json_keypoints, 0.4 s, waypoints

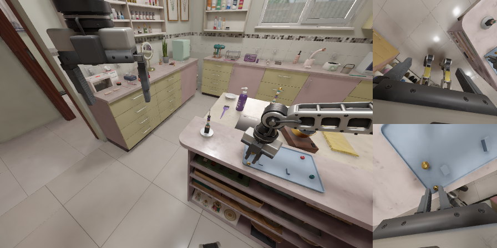R 391 -299 772, 0 0 -100, -79 -61 0, 18. L 389 110 1066, 0 0 -100, 0 -100 0, 110. Base. Camera 125 -9 1194, 77 -8 -64, -11 -99 0
{"right": {"points": [390.7, -298.7, 892.5, 405.9, -286.8, 772.5, 375.6, -310.3, 772.5]}, "left": {"points": [388.5, 110.4, 1185.6, 388.7, 45.3, 1065.7, 388.5, 175.3, 1065.6]}, "base": [0.0, 0.0, 0.000]}

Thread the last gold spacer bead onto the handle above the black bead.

{"right": {"points": [391.6, -299.9, 892.5, 401.9, -283.6, 772.5, 381.4, -316.0, 772.5]}, "left": {"points": [388.5, 110.4, 1185.4, 388.6, 45.4, 1065.5, 388.4, 175.4, 1065.4]}, "base": [-0.1, 0.0, 0.000]}
